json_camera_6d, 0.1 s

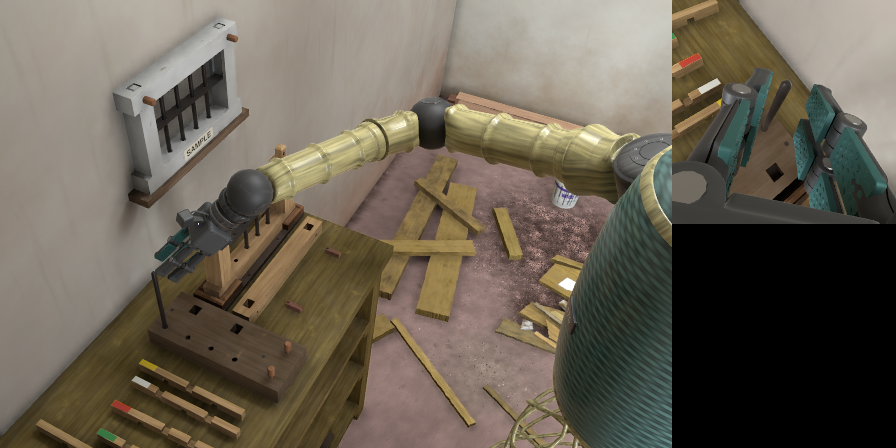R -328 79 1309, -72 60 34, -23 -68 70, 30. Base. Camera 1214, 4 -72 -69
{"arm": {"position": [-0.328, 0.079, 1.309], "rotation": [-0.650, -0.425, -0.630, -0.229, -0.681, 0.695], "gripper": 0.030}, "base": [0.000, 0.000, 0.000]}

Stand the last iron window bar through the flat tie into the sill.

{"arm": {"position": [-0.335, 0.085, 1.312], "rotation": [-0.650, -0.425, -0.630, -0.229, -0.681, 0.695], "gripper": 0.030}, "base": [0.000, 0.000, 0.000]}
